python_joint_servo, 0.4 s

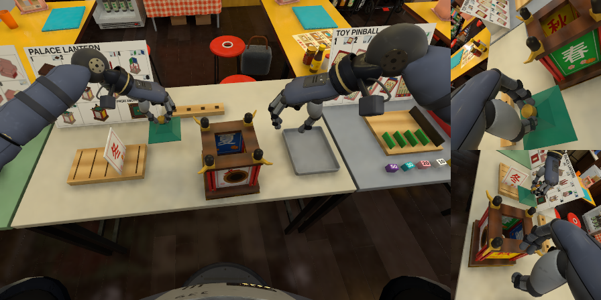R joints 63 57 -55 120 91 -71 -12, 446 -150 312, 0 0 -100, 35 94 0, 37, tips 15 20 124, 24 73 125, 6 73 125, -10 40 66, -22 39 60. L joints 57 46 -57 88 91 -67 -40, 565 192 204, 0 0 -100, -34 94 0, 15, tips 15 -31 124, 24 -60 125, 6 -61 124, -10 -43 56, -22 -42 51. Torso joints 794. Base. Head 0 56. Camera 121 0 693, 56 0 -83, 0 -100 0
right.servo_j([1.098, 0.993, -0.953, 2.098, 1.581, -1.243, -0.209])
right.gripper.move(0.037)
right.move_thumb(0.015, 0.020, 0.124)
right.move_index(0.024, 0.073, 0.125)
right.move_middle(0.006, 0.073, 0.125)
right.move_ring(-0.010, 0.040, 0.066)
right.move_little(-0.022, 0.039, 0.060)
left.servo_j([0.994, 0.809, -0.995, 1.532, 1.580, -1.170, -0.700])
left.gripper.move(0.015)
left.move_thumb(0.015, -0.031, 0.124)
left.move_index(0.024, -0.060, 0.125)
left.move_middle(0.006, -0.061, 0.124)
left.move_ring(-0.010, -0.043, 0.056)
left.move_little(-0.022, -0.042, 0.051)
torso.move(0.794)
base.move(0.000, 0.000, 0.000)
head.move(-0.002, 0.978)

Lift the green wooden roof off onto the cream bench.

right.servo_j([1.097, 0.995, -0.953, 2.098, 1.582, -1.242, -0.210])
right.move_index(0.023, 0.073, 0.125)
right.move_little(-0.021, 0.039, 0.060)
left.servo_j([0.845, 0.741, -1.016, 1.396, 1.533, -1.028, -0.850])
left.gripper.move(0.000)
left.move_thumb(0.016, -0.041, 0.121)
left.move_index(0.023, -0.054, 0.123)
left.move_middle(0.006, -0.058, 0.123)
left.move_ring(-0.010, -0.043, 0.055)
